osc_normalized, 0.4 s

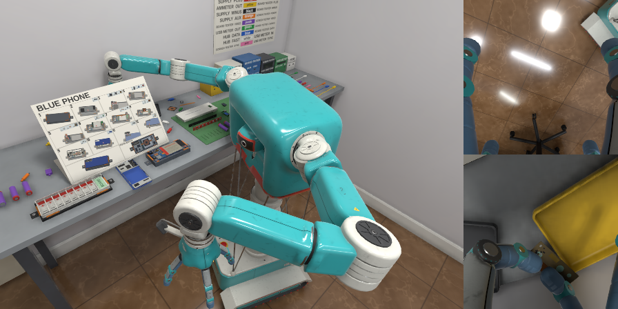R 549 -544 86, 4 -1 -100, 75 -66 4, 4, tips 0 -8 111, 89 0 114, 0 9 111, -88 0 115. L 423 413 155, 0 0 -100, 0 -100 0, 126, tips 0 73 123, 73 0 123, 0 -73 123, -73 0 123. Base. Camera 500 718 729, -31 -72 -62, -93 36 6

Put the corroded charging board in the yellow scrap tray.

[0.181, -0.042, -0.293, -0.001, -0.032, -0.172, 0.99, 0.000, -0.007, 0.002, 0.015, 0.000, -0.014, 0.000, 0.006, 0.005, -0.011, 0.000, -0.005, 0.002, 0.000, -0.001, 0.000, 0.000, 0.000, -1.00, 0.000, 0.000, 0.000, 0.000, 0.000, 0.000, 0.000, 0.000, 0.000, 0.000, 0.000, 0.000, 0.000, 0.000, 0.000]
